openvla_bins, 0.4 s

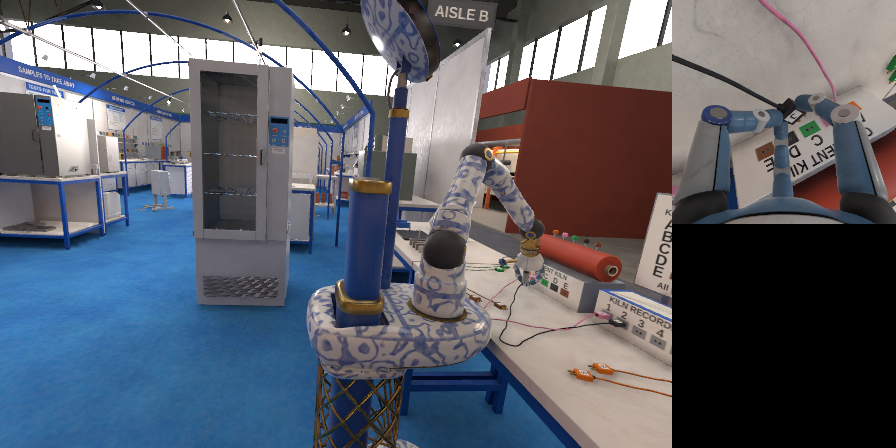R 730 220 1208, 26 81 52, 58 -57 58, 17, tips 0 -10 132, 23 9 147, -13 3 144. Base. Camera 1325, 6 -98 -20

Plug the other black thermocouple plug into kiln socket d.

141 124 120 124 181 139 3 128 128 128 128 128 128 128 128 128 128 128 128
